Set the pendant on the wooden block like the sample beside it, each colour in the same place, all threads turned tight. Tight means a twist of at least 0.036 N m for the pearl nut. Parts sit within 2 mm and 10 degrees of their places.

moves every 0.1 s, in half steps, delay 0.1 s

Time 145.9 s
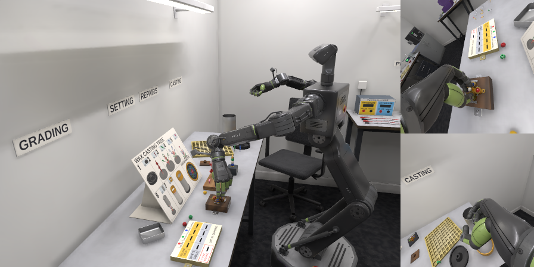C519 R581594725432558455445500584008t518530606i518564607m506543574r490540566l479539559e693591759 L514658520500600500457500590011t515468624i523439626m506444624r490457557l478459552e572587535

L501494502498412501500t500495500i500507500m500504501
L503496501498426501500t501499500i500503499m500501500
L503496501500458500500t502494498i499505498m500502499l501500500
L503498501500494500500t502490497i499506497m500503498r500500497l501500497
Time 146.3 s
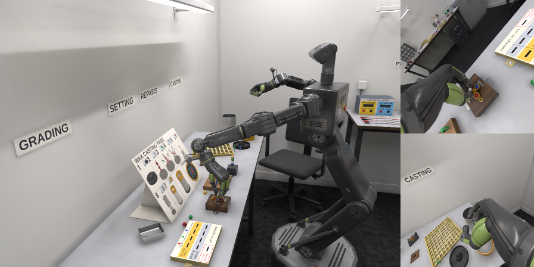C519 R581594725432558455445500584008t518530606i518564607m506543574r490540566l479539559e693590759 L513658520500600500413500549005t514465625i524443627m506447625r490459566l478461560e563590547

L504500500500536500500t502488496i498508497m499504497
L505500497500564500500
L505500497500580500500i498509497m500503499r500500497l501499497
L504500498502596499500
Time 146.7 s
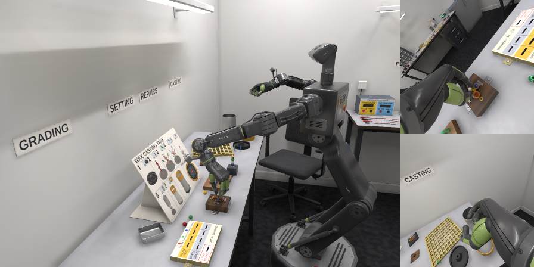C519 R582594725432557455445500584008t518530606i518564607m506543574r490540566l479539559e694590759 L513658520500600499431500572001t514463624i524442626m505451623r490460563l479461557e570587537

L503500501502610499500t503490497i498510497m500501500r500500497
L503500501502618499500r500499497l500500498e582484434
L503502501502620499500
L503502501502620499500t503491497r500499497l500500498e591486445
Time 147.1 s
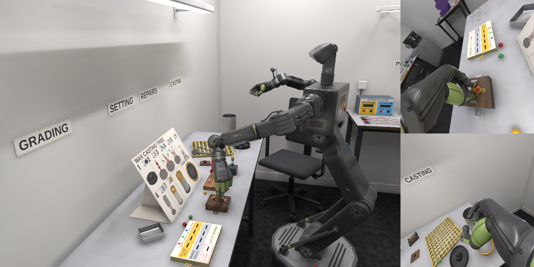C519 R582594725432557455445500584008t518530606i518564607m506543574r490540566l479539559e693591759 L514658520500600500505500600000t514462624i525442627m506452623r490459559l479460554e587583524

L503500501502618499500
L503502503502614499500
L503502503502606499500t503492498r500499498l500499499e564484477
L503502503503586501500
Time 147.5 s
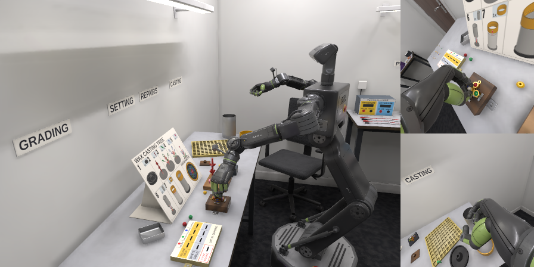C519 R582593724432557455445500584008t518530606i518564607m506543574r490540566l479539559e693591759 L514658519500600500578500562000t514461623i525441627m506451623r490459557l479460552e603580516

L504504505503566501500
L504504505500554500500
L502502504500550500500t504494498r500499500l500499499
L502502504502550499500
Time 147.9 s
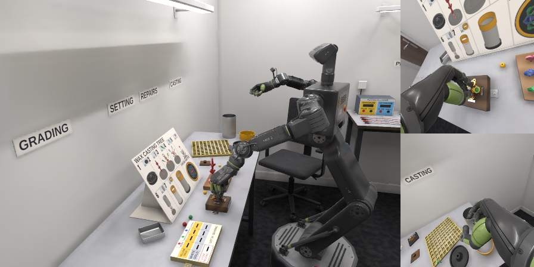C519 R582594724432558455445500584008t518530606i518564607m506543574r490540566l479539559e693591759 L514658519500600500598500519000t514460623i525440627m505452622r490458556l478459551e606577516

L502502504502550499500
L502502504499552498500e506546495
L502502504499552498500t505494498i497514495m500498501
L503502505502552499500
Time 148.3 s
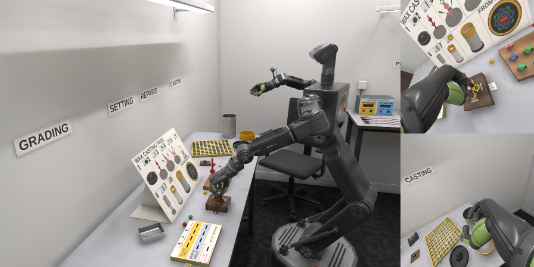C519 R582593724432557455445500584008t518530606i518564607m506543574r490540566l479539559e693590759 L513658518500600500598500482000t514460623i525440627m505453622r490457556l478458550e607584515

L503502505502558499500
L504502505501574497500
L504500505501586497500i497511496
L504498505502564499500t503497499i499505498m500499501
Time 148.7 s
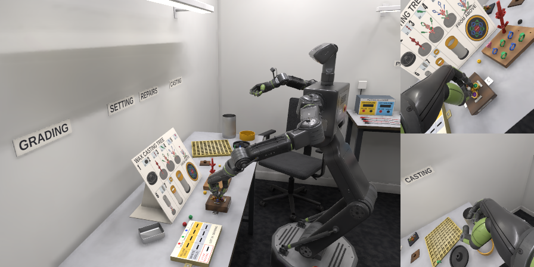C519 R582594724432558455445500584008t518530606i518564607m506543574r490540566l479539559e693590759 L513658518500600500579500439000t513461623i525441627m505454621r490457556l478458550e598592518

L504496505500526500500t501500500i500499500m500499500
L506498504499478498500t500502500i501497500m500496501
L508500503499436498500t500503500i500495500m500494501
L508498503500420500500t501505500i500495500m500488503r500501502l500501501
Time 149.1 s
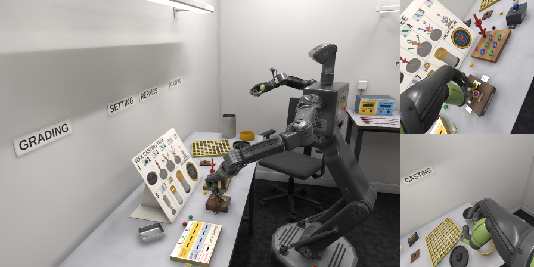C519 R581594725432558455445500584008t518530606i518564607m506543574r490540566l479539559e694590759 L513658519501600500575500434002t513464624i524440626m505453620r490457556l478458550e601591517

L506498504501428502500t502505500i499498499m501484504r500500504l501502505
L503498505501440502500t502502500i500501499m501483505r500501504l500501504
L501500506500446500500m502484505r500502506l501501506
L500502504500448500500t500500501i500503500m502487505r500502505e495454503
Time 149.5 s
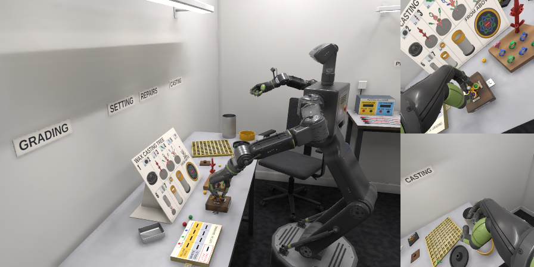C519 R582593724431557455445500584008t518530606i518564607m506543574r490540566l479539559e693590759 L514657518500600500597500474014t515468624i524436626m505443622r490458560l478460554e607585515

L501500502500448500500i499502500m501495502r499500503l501501504
L501496502500450500500m500504500r500500502l500500502e489474505
L502498504500450500500m499507499r500500502
L501496502499450503500m499507499l500500501
